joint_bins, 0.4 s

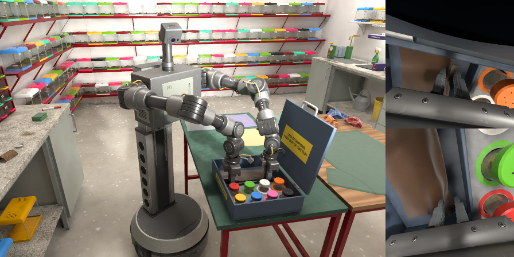R joints 96 -5 -126 81 -55 11 122, 522 -14 28, 0 0 -100, 83 -56 0, 22. L joints 94 4 -130 62 -55 20 -151, 626 141 28, 0 0 -100, 83 -56 0, 19. Torso joints 713. Base. Camera 1134 -875 799, -65 63 -42, 70 71 0

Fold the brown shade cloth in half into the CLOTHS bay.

130 129 129 128 127 130 127 56 129 127 128 126 127 130 127 56 128 128 128 128
